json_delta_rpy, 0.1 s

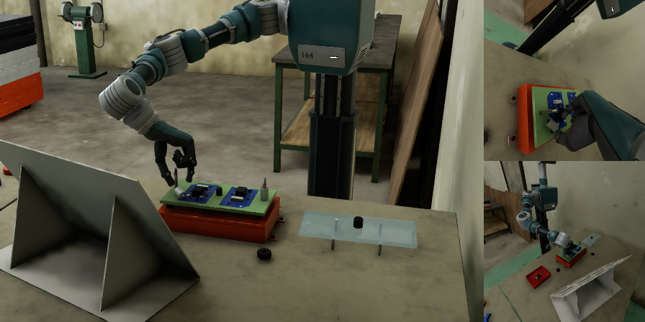R 607 -127 112, 20 28 -94, -83 55 -1, 15, tips 15 26 124, 15 68 126, 7 43 74, -10 40 66, -22 39 59. Base. Camera 1604 543 624, -83 -43 -37, -46 89 0

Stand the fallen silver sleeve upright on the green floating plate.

{"arm": {"position": {"x": 0.8, "y": -0.2, "z": -4.8}}}
